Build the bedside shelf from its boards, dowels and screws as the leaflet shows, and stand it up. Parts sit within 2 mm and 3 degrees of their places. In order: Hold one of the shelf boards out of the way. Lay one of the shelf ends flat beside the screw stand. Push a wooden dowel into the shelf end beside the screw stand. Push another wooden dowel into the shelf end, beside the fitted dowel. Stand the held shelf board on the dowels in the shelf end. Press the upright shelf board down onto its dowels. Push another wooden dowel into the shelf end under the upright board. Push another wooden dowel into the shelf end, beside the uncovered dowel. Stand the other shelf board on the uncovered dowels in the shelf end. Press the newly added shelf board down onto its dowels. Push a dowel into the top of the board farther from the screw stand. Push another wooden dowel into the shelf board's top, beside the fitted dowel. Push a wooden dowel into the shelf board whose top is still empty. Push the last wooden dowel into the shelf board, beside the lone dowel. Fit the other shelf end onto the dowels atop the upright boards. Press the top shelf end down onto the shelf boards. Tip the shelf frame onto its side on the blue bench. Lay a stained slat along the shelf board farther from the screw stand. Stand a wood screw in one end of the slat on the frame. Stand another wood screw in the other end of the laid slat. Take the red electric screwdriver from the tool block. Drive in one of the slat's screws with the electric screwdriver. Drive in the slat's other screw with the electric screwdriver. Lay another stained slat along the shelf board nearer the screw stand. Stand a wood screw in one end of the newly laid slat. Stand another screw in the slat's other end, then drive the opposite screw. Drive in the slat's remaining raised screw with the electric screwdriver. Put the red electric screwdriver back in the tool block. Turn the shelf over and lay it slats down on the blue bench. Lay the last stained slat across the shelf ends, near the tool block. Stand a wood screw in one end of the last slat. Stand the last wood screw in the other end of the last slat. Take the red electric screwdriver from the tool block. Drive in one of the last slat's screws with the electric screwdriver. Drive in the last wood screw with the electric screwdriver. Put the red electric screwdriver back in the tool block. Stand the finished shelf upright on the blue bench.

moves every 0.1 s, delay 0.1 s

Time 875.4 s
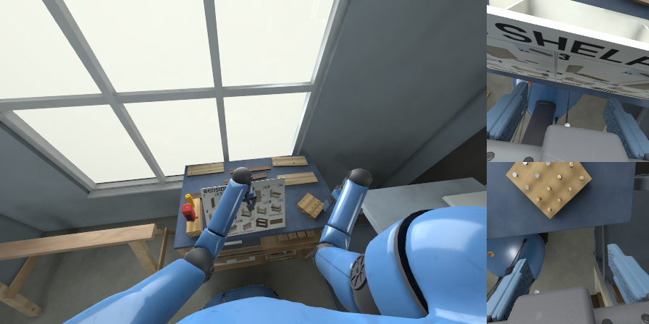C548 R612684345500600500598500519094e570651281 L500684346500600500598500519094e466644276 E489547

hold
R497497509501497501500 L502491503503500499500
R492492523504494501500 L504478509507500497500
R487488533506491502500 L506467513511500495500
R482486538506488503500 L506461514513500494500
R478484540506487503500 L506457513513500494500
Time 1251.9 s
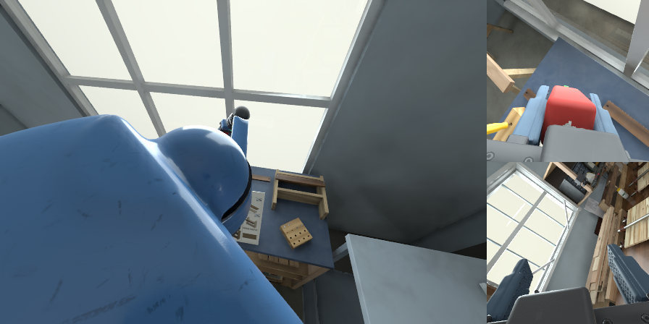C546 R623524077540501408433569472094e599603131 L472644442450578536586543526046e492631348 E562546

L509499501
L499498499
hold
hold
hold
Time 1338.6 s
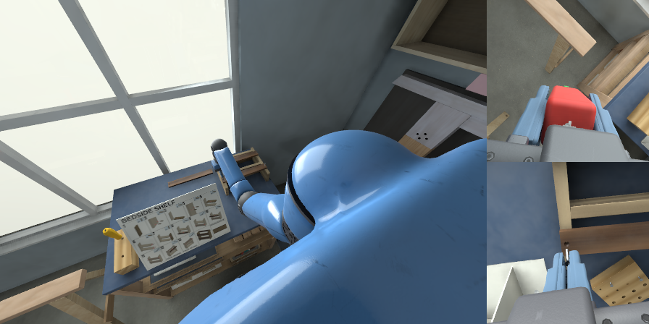C549 R471692394500600500589500546006e508641323 L307652236470593519554500584046e395634212 E457548

R501499500500500500500
hold
hold
R501502500
R501504499501500500500
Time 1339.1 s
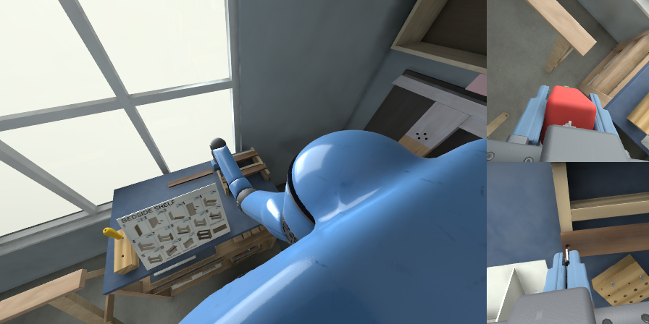C549 R471692395500600500589500545006e507640324 L307652236470593519554500584046e394634213 E457548

R500505499501500499500
R500504499
hold
R501500500
R501501501
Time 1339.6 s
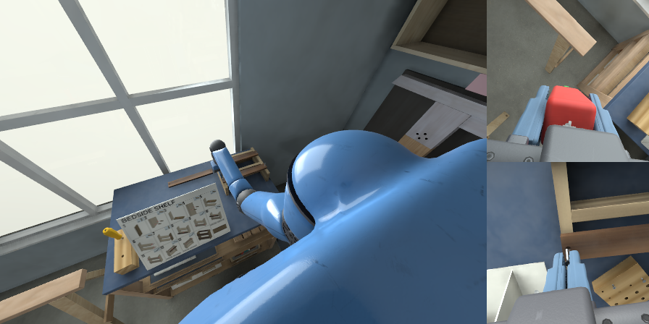C549 R470694395501600500589499545006e507640324 L307652236470593519554500584046e394634213 E457548

R501503500
R501504500
R501504500
R500504500
R500504500
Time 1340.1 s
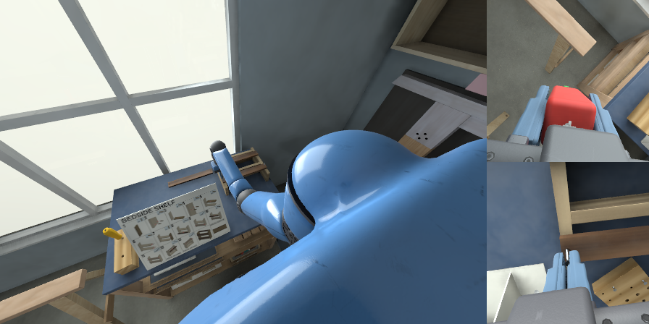C549 R471696395501600501589499545006e507640324 L307652236470593519554500584046e394634213 E457548

R500505499
R500504500
hold
hold
R500500500500500500512
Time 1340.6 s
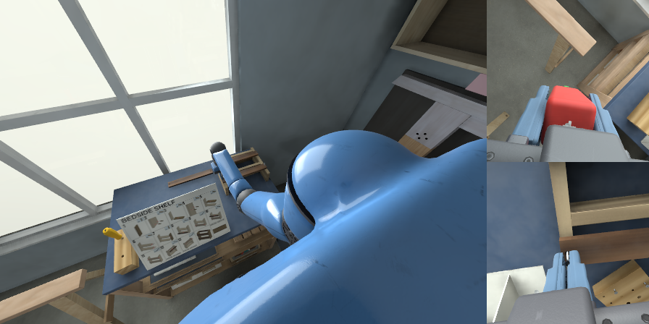C549 R471698395501600501589499545006e507640324 L307652236470593519554500584046e394634213 E457548

hold
hold
R501500500
R501498500
R501491499
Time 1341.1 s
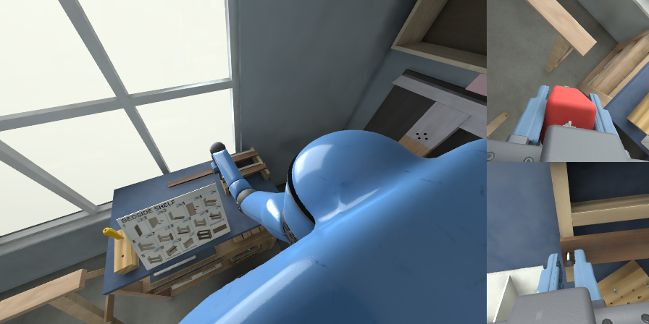C549 R471698395501600501589499545018e507640324 L307652236470593519554500584046e395634213 E457548

R501484499
R501489500
R501496500
hold
R500500500
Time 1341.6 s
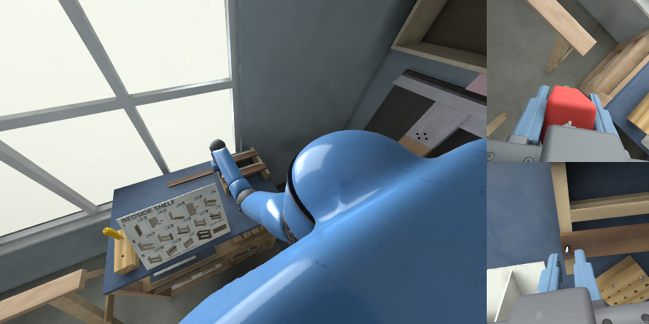C549 R471694395501600501589499545018e507640324 L307652236470593519554500584046e394634213 E457548

R502499502
R508490509503502501500
R516481517505504502500
R521476522506506503500
R524473525507507503500
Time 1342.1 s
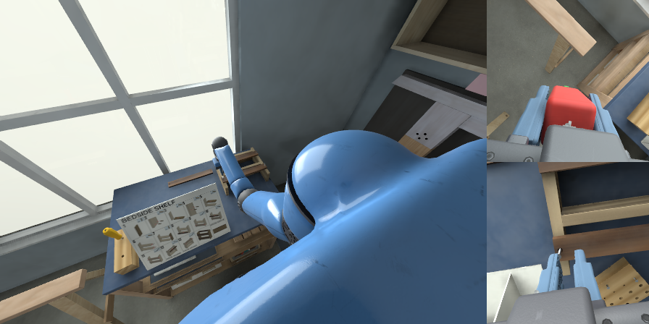C549 R474690399500600504590498543018e509640325 L307652236470593519554500584046e395634213 E457548

R524473525507507502500
R522475523506506502500
R519478520505505502500
R516482517505504502500
R510489510
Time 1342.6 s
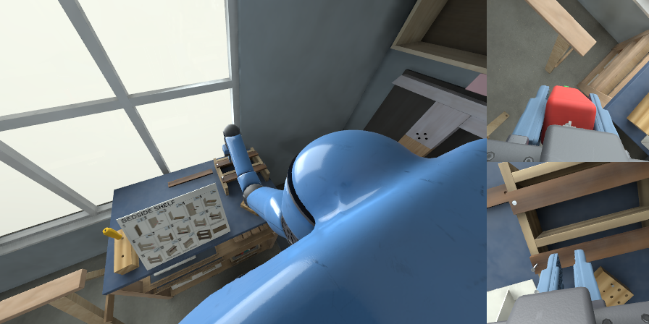C549 R486676412496599516595498531018e514638329 L307652236470593519554500584046e394634213 E457548

R504496503501501500500
hold
hold
hold
B500500496
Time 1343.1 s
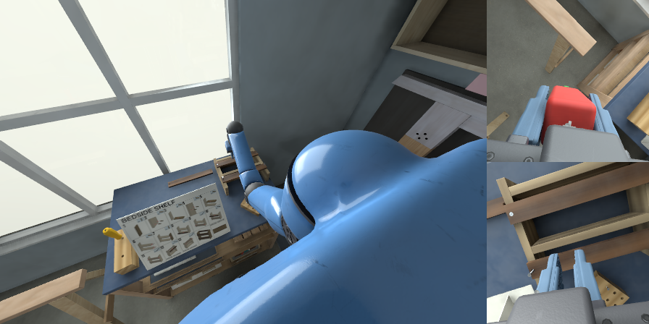C549 R489673415496598519596498529018e515638330 L307652236470593519554500584046e395634213 E457548

B500499488
B499498480
B499498472
B499497465
B498496457
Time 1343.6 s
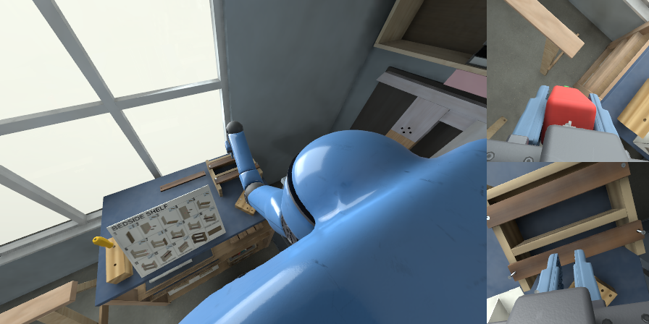C549 R489673415496598519596498529018e513638330 L307652236470593520554500584046e395634211 E457548

B498495451
B498495444
B498495439
B497495434
B497494429
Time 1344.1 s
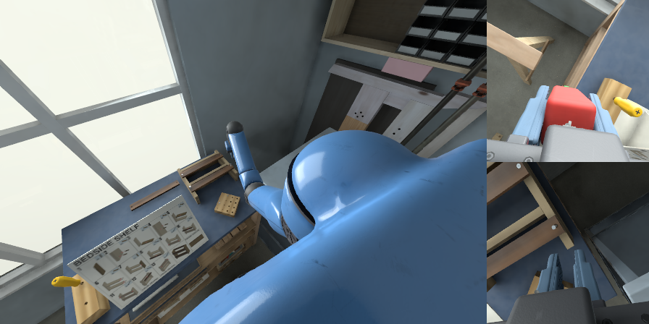C549 R489673414496598519596498529018e512638330 L307652236470593519554500584046e395634210 E457548

B497493425
B497493423
R501500500 B496493421
B496493420
B497493420
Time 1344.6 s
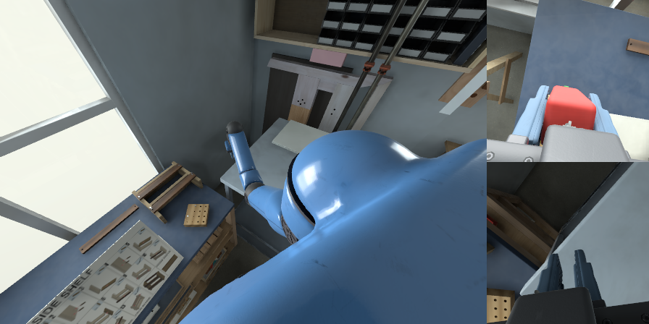C549 R488673414496598519596498529018e511638330 L307652236470593519554500584046e395634209 E457548

B497493421
B497494422
B497494424
B497494428
B497494431
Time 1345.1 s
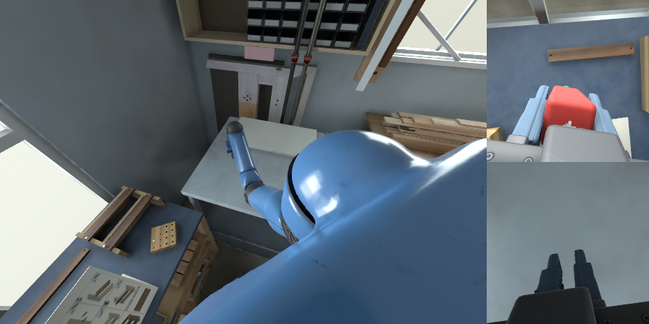C549 R488673414496598519596498529018e511638330 L307652236470593519554500584046e395634209 E457548

B497494436
B498494442
B498495447
B498497454
B498497461
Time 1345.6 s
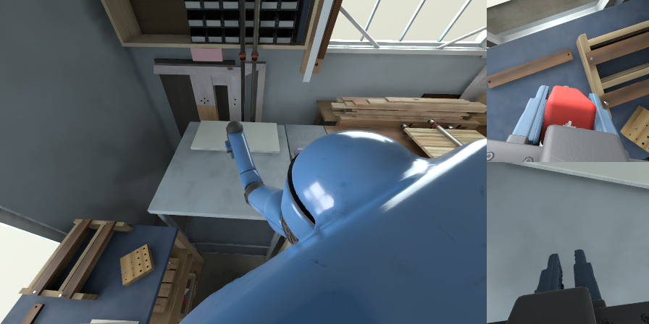C549 R488673414496598519596499529018e512638330 L307652236470593519554500584046e394634210 E457548

B499497468
B500498476
B500499485
B500499493
hold
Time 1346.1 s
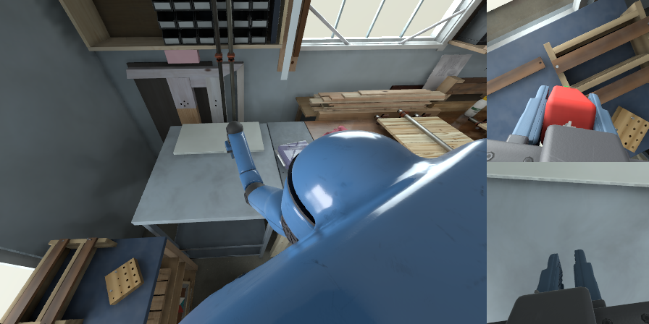C549 R488673414496598519596499529018e514638330 L307652236470593519554500584046e394634212 E457548

hold
hold
hold
hold
hold
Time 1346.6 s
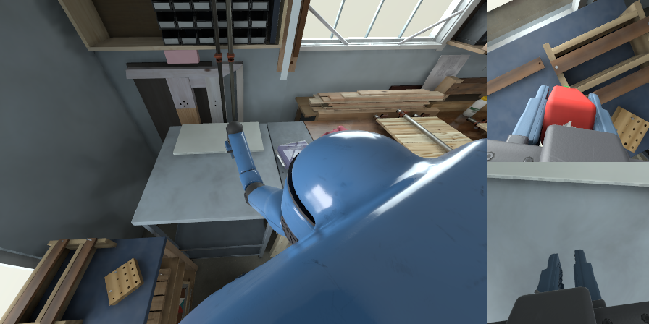C549 R488673415496598519596498529018e515638330 L307652236470593519554500584046e395634213 E457548

E503500
E520497
E549491
E582485
E612479
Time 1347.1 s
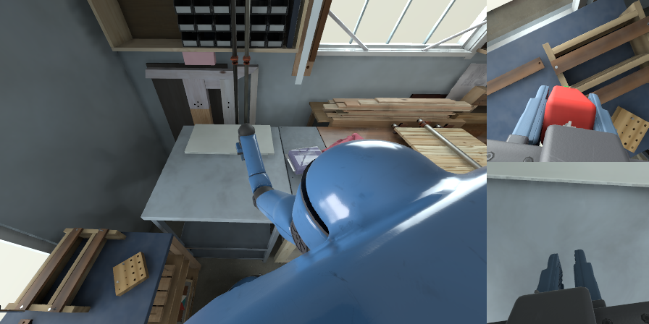C547 R511673414498598520599498517018e527638327 L309653260472593523564500577046e393635226 E464547

E632476
E641474
E637475
E621478
E593483
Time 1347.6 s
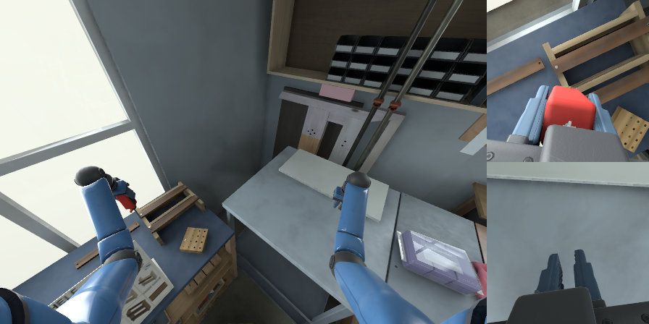C540 R629676361512598516585498448018e584641285 L376655378494593535599500516046e417637297 E505540

E558489
hold
hold
hold
hold
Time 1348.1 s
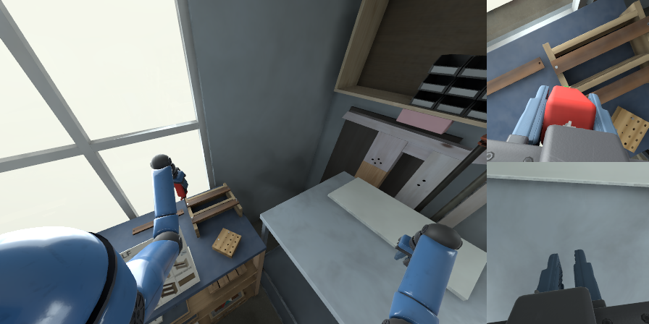C537 R660677323515598512569498427018e596642261 L419656405504593536599500489046e437638316 E520537

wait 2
L514498503
L530497507500501500500
L539496509500502500500
L544496510500502500500
L546497512500502500500
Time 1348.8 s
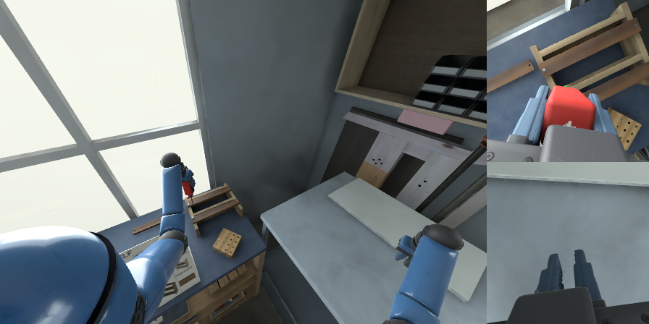C537 R660677322516598512569498427018e596642261 L430656408504593536599500488046e442638318 E520537

L547497512500502500500
L548497512500502500500
L547496513500502499500
L548496513500502499500
L548496512501502500500
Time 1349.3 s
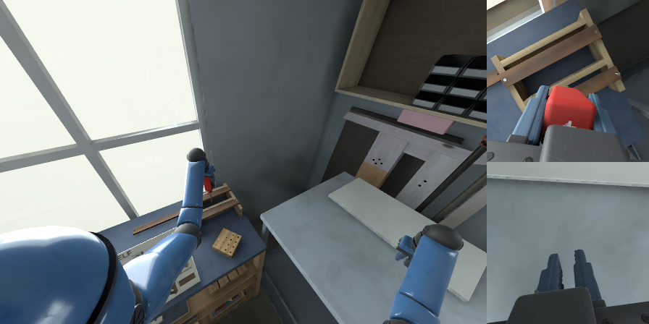C537 R660677322516598512569498427018e596642261 L456655415506594535599500484046e454635323 E520537

L548496512501502500500
L548496512500502500500
L548497512500502500500
L545499511500502500500
L529504506
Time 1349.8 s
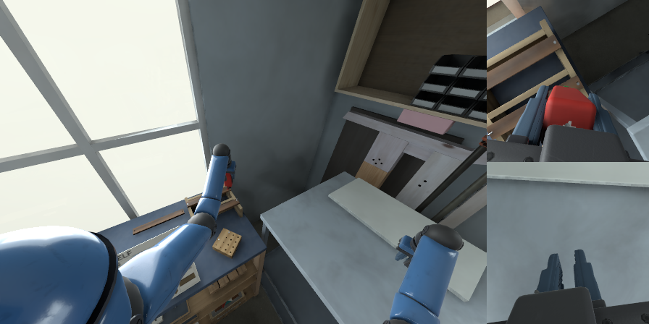C537 R660677322516598512569498427018e596642261 L483654423507593535598500481046e467627328 E520537

L511508502
L501506499
hold
hold
L500499499
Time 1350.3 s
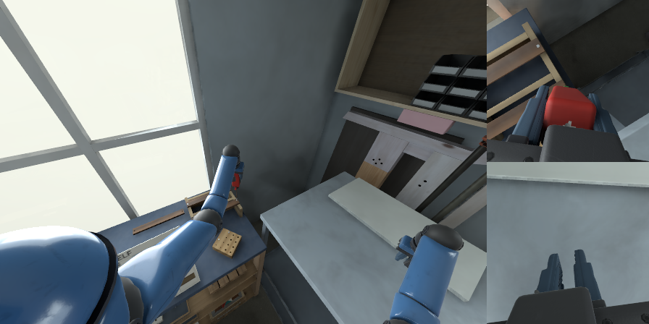C537 R660677322515598512569498427018e596642261 L491657425507593535598500480046e470625329 E520537

hold
L500500500
L499502500
L498503500
L497503500
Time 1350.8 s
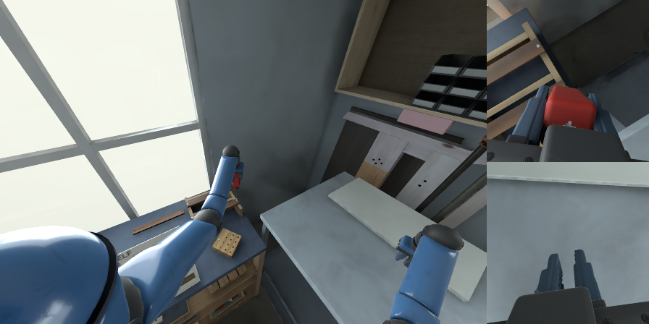C537 R660677322515598512569498427018e596642261 L491658425507593535598500480046e470625329 E520537

L498502500
L500501500
hold
hold
hold
